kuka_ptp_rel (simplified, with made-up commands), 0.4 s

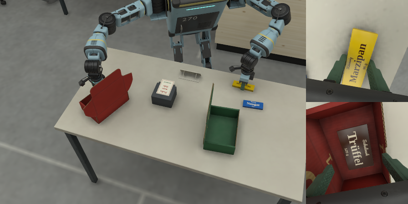R joints 127 68 -110 56 -81 83 41, 504 -649 111, 0 0 -100, -81 -59 0, 99. L joints 122 31 -118 90 -84 66 -66, 540 183 15, -1 0 -100, -85 53 1, 42. Torso joints 404. Base. Camera 1684 -419 1445, -62 3 -78, 14 99 -7

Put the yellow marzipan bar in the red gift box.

R: PTP_REL {A1 2.34, A2 0.21, A3 0.80, A4 0.23, A5 -1.05, A6 2.88, A7 -1.81}
L: PTP_REL {A1 1.62, A2 0.67, A3 0.79, A4 1.10, A5 0.89, A6 1.61, A7 0.06}
L: GRIP(39.0)
